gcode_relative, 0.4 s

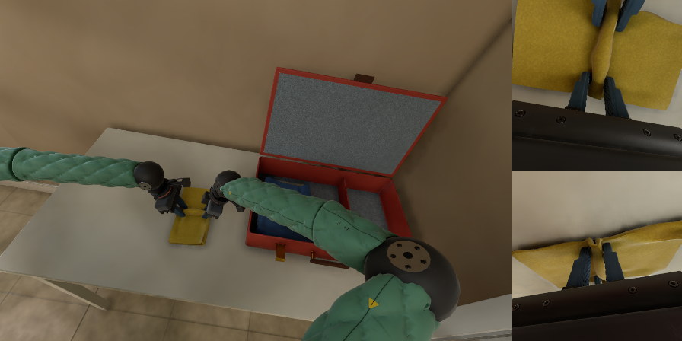R 744 -90 20, -9 36 -93, -97 -25 0, 20. L 721 -6 20, 10 -37 -92, -97 -25 0, 23. Base. Camera 357 -304 799, 64 10 -76, 30 -95 12

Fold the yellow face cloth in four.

T1 G91 G1 X0.3 Y0.1 Z0.0 A-0.1 B0.0 C0.0 S15.7
T2 G91 G1 X-0.1 Y-0.2 Z0.9 A0.3 B0.0 C-0.1 S17.9
